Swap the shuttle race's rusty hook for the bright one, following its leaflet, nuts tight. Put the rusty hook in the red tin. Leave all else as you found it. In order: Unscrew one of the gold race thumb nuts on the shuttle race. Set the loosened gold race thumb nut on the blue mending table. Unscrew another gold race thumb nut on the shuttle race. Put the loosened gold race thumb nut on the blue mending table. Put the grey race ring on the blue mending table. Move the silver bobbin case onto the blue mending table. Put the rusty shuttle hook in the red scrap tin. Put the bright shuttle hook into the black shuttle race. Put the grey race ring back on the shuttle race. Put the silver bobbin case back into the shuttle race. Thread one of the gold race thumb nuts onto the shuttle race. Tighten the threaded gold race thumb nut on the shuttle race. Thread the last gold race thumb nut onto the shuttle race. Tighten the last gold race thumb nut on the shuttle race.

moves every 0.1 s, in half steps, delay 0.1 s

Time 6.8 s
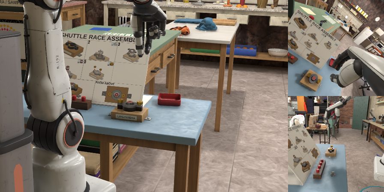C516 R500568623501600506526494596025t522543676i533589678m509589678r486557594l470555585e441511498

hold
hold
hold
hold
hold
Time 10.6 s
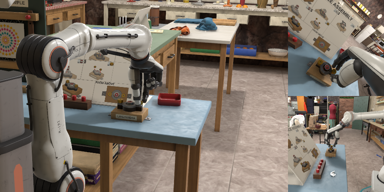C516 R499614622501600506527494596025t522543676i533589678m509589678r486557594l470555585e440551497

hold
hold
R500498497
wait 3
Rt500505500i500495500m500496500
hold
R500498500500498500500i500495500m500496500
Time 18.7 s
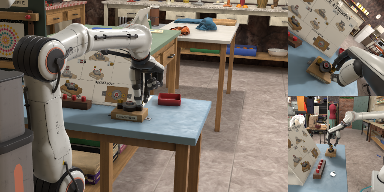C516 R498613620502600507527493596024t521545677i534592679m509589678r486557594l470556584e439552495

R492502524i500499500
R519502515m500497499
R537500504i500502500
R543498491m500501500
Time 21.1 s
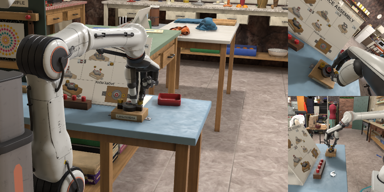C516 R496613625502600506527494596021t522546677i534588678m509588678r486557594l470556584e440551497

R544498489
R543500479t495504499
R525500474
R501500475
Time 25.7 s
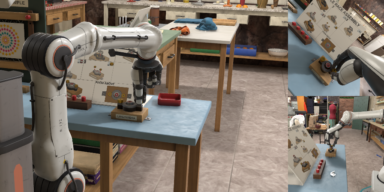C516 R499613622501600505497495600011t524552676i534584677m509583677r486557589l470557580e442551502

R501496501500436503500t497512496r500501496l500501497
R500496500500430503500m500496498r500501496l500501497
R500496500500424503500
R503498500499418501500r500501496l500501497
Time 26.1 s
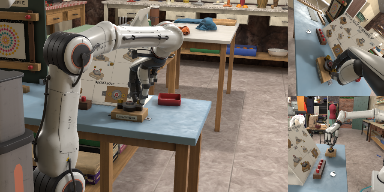C516 R499612622498600506448493585010t523551676i534583677m509583677r486558584l470558576e452552513

R501500501497420503500
R501500501496424504500
R500500503494428503500m500493498r499502498l500501499
R500500503496454501500
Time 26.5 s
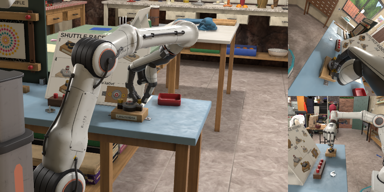C516 R499612622495600505409493541010t522552676i534583677m509583677r486558581l469559573e467558531

R499502501496482501500
Rr500502499
R499500499
hold
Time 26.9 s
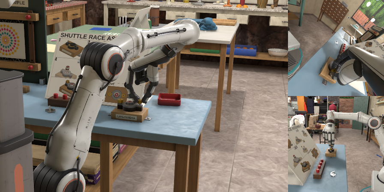C516 R499612623494600503404494527010t522552676i534583677m509583678r486561580l469560572e472562538

R500492497t499509497i499496499m500495497
R500482497t499508498i499497500m500496498
R516478496499518499500t499507498
R537484499499542499500t499506498
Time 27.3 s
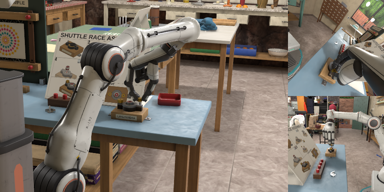C516 R500610623494600502404494529011t522552676i534583678m509584678r486561579l469560572e472562538

R561492498500558497500i499497499m500496499
R579500501500564497500
R589508500500566497500t499506499
R592516500500566494500t499505499m500496498
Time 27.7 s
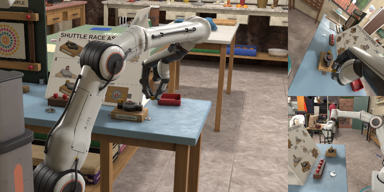C516 R514609623495600501426495567011t522551676i534583678m509584678r486561579l469560572e472560533

R589530500502566493500i499498499
R585544501502566493500
R567556499500558494500
R541560498500542494500
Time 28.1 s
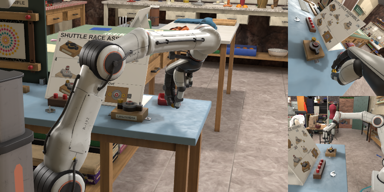C516 R533617624497600501466498594011t521551676i534583678m509583678r486561579l469560572e473559528

R517550498502524493500
R504532499503510494500
R499514499
hold
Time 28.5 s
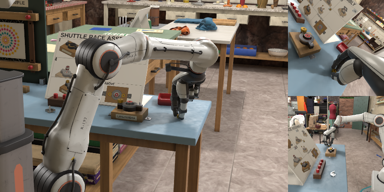C516 R537627624498600501481498598011t521551676i534583678m509583678r486561579l469560572e470557526

hold
Rt499505498m500498499
R500500497500502500500t500502500i500499500m500499500
Rt500499500i500501500m500501500
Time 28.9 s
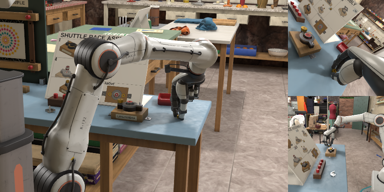C516 R537627624499600502481498598012t521551676i534583678m509583678r486561579l469560572e470557525

R501496499500502500500m500501500
R500484500t500498500i500502500m500502500
R494466500500502500500t500498500i500503500m500502500
R477442499501508499500t500495500i500505500m500505500r500500501l500500501
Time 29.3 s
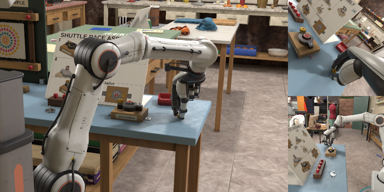C516 R537625624499600502482498598016t521548677i534585678m509585678r486561579l469560572e469557525

R456428499501514499500t500494500i500505500m500506500r500500504l500500504
R429434503501518499500t500495500i500504500r500499506l501497507
R411450503501520499500t500497500r500497510l502495506
R401464504501520499500l501497506
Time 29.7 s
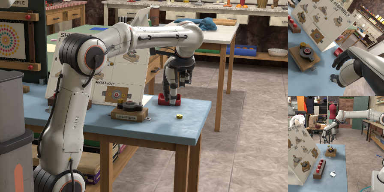C516 R525612625500600503494497600027t521542677i534590678m509591678r486560585l469558578e461554520

R396472505503520500500r500499503l501499505
R394482505501520501500r500500503
R395486504503520500500l500500503
R395492504503520500500
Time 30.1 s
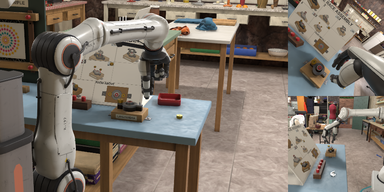C516 R502607626500600504510496599028t521542677i534591678m509591678r486558591l470556583e447551507

R399496503503520500500r500499502l500500501
R418502502503518500500
R442506502503516500500
R469506501501510501500
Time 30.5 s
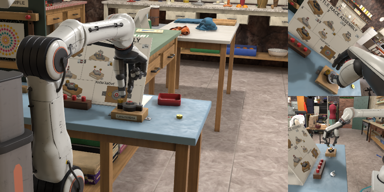C516 R483607627502600506525494597028t521542677i534591678m509592678r486557593l470556585e441551495

hold
hold
hold
R500512500t500502500i500498500m500498500
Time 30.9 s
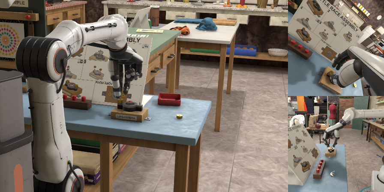C516 R480607627502600506527494596028t521542677i534591678m509592678r486557594l470556585e441552493

R499524499t500503499i499500500m500498499r500500499l501500499
R500526497t500502500i500499500m500498500r499500500l501500500
R501518499t500502500m500499500
R500512500t500505499i500498499m500498499r500500497l500500497
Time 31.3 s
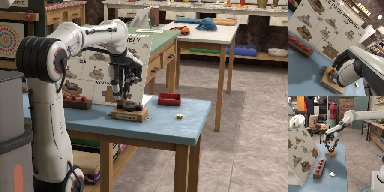C516 R480612627502600506527494596025t521544676i533590678m509590678r486557593l470556584e441552493

R500506500t500499500i500499500m500500501r500500501l500499500
Rm500501500r500500501l500500501
Rm500501501
R500500497
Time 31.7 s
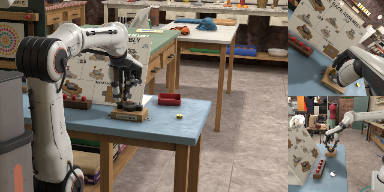C516 R480613627502600506527494596024t521544676i534589678m509589678r486557594l470555585e441552493

hold
Rt500502501i500499501m500497500
Rt500504500i500496500m500494499
R501498499500498500500t500505500i500495500m500494500
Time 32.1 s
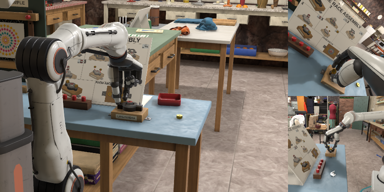C516 R480613627502600506527494596023t521544677i534589678m509588678r486557594l470555585e441552493

Rt500506500i500494500m500495500
R501500499500494500500i500495500m500501500
R501500499499478501500t500500499i500499500m500499499
R501502499499460501500t500505498i499498499m500496498r500500499l501500499
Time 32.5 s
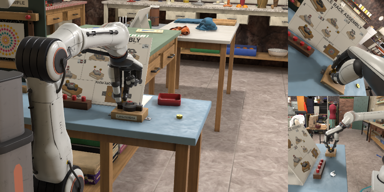C516 R480613627502600506522494597015t521549677i534584679m509585678r486557594l470555585e441552493

R503500497501454501500t501510497i499495498m500492498r500500496l501500496
R503500497501452501500t501514496i499493497m500492497
R503500500500446503500r500500496l501501496
R503500500500440503500t500512496i498493498m499493497r500500496l501501496
